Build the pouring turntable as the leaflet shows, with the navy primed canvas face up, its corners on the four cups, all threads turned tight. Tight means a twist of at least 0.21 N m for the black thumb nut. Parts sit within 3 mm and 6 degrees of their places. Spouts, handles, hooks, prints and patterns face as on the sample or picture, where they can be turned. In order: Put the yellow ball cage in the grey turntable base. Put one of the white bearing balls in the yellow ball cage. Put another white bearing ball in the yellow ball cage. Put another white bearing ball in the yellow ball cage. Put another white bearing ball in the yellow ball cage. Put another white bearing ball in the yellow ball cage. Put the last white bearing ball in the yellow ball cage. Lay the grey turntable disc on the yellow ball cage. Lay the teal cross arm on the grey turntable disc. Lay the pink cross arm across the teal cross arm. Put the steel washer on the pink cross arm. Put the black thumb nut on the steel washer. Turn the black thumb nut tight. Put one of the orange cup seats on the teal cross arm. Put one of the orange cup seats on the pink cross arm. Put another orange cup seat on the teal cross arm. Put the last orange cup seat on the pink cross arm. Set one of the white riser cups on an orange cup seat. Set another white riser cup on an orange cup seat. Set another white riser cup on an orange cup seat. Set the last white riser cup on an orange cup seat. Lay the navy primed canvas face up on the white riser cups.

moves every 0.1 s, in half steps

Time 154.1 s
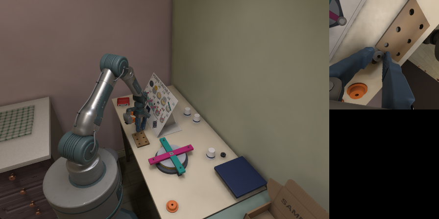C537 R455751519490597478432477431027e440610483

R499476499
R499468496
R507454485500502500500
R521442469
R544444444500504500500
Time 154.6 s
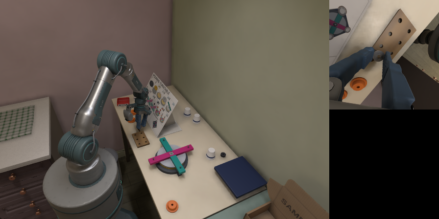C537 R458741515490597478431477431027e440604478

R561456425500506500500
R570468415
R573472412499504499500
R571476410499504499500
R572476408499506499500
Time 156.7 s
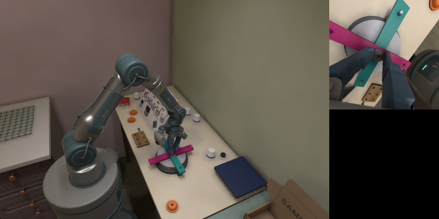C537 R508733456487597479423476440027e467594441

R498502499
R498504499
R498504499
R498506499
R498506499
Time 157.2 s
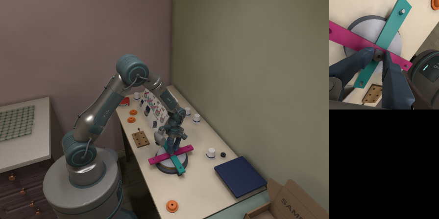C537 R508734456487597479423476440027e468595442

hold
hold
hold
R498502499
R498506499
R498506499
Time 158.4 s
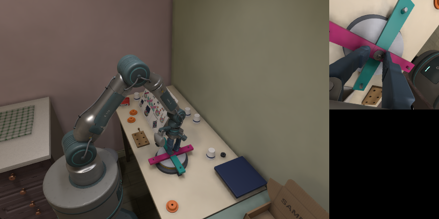C537 R508737456487597479423477440036e469596442

hold
R498496496
hold
hold
R497498497
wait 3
R497490497500500500510
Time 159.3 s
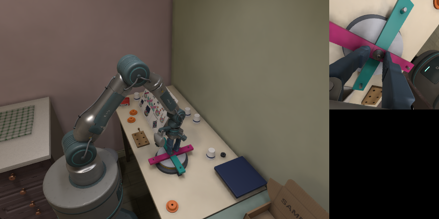C537 R508736456487597479423477440036e468596442

R495480496
R495466496
R498458496
R514450498501500498500
R536448500504500498500
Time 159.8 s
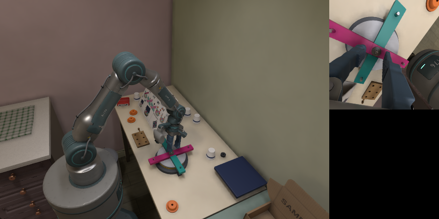C537 R508730456488597479423477440046e464591439

R569460504505500497500
R593478508507500498500
R608496510507500498500
R611502509507498495500
R608504509508498493500
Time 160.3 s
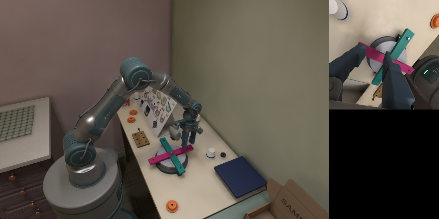C537 R529724458489598484423482439046e473597437

R605502510508500493500
R608502510508500493500
R608504510508500493500
R608504510508500493500
R609504508507500495500
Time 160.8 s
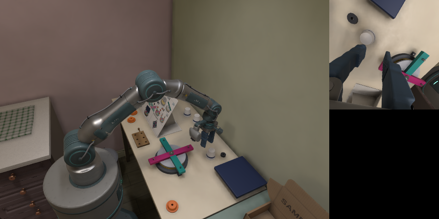C537 R559725461494599491422489438046e486612437

R609508511507498495500
R605518510508500493500
R591542509508500493500
R572564507506500492500
R542578505506500492500
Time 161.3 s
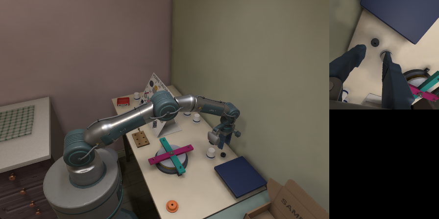C537 R584733463497600496422495437046e500638437

R517574504507500495500
R504560501507500495500
R500546500
R497524500
R496508499
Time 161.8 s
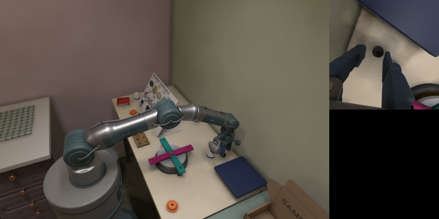C537 R587748464500600500422500437046e503647437

hold
hold
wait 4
R496496499
hold
hold
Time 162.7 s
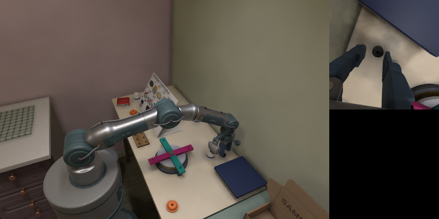C537 R587748464500600500422500437046e502646437

hold
R498512496
R498526496
R500530497
R500522500
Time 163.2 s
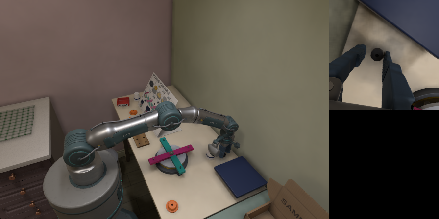C537 R587753464500600500422500437046e503649437

hold
R497502497
hold
hold
R498498499500500500460
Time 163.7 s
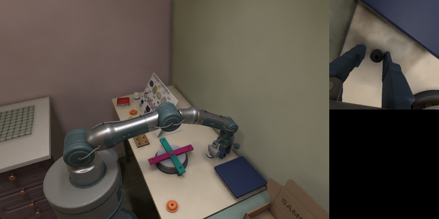C537 R587754464500600500422500437046e503651437

R497498500500500500460
R496498499500500500460
R497496497500500500468
hold
hold
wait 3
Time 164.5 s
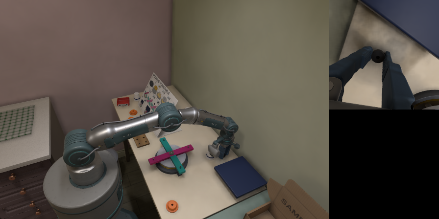C537 R587754464500600500422500437030e503651437

R497482500
R497466500501498498500
R496440499501492498500
R495422496500486500500
R493398496500480500500
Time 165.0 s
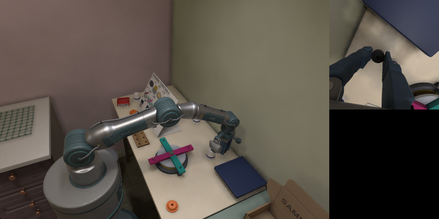C537 R587744464500600500426500433030e502643437

R481392497500476500500
R453402494500476500500
R424424489499476501500
R399456487498476501500
R386480486498474501500
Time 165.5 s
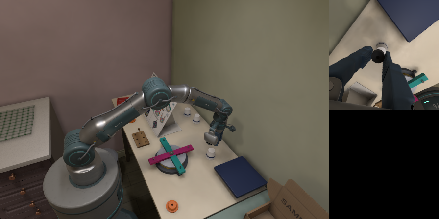C537 R573723462501600500441501419030e491617435

R382496484500474503500
R384498483501474502500
R384500485501476502500
R382500486498476501500
R382498485498476501500
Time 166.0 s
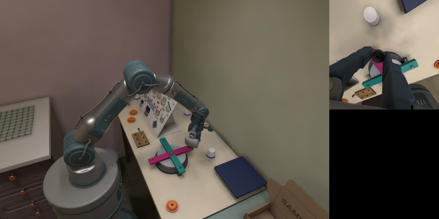C537 R541723458501600500463500407030e475597432

R383498485498474501500
R385502483501476502500
R388506486501476502500
R403518487501478502500
R424530491499480502500
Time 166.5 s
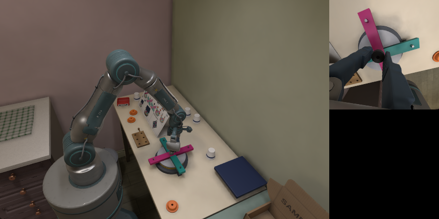C537 R514726455501600500483500401030e461586431

R454540492498486502500
R479536495500490500500
R492522497
hold
R498496500500500500500
